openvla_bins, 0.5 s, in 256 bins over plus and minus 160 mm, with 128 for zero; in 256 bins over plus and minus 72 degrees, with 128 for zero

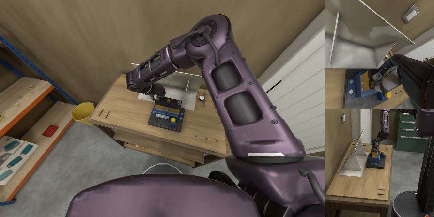R -28 -59 585, 0 54 84, 82 -47 31, 19, tips 13 18 105, 13 61 106, 5 36 61, -8 34 53, -19 33 47. Base. Head 0 57. Camera 654, 0 -54 -84

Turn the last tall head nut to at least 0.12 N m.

129 129 128 128 79 53 59 128 128 128 128 128 128 128 128 129 128 128 130 128 128 129 128 128 128 128 128
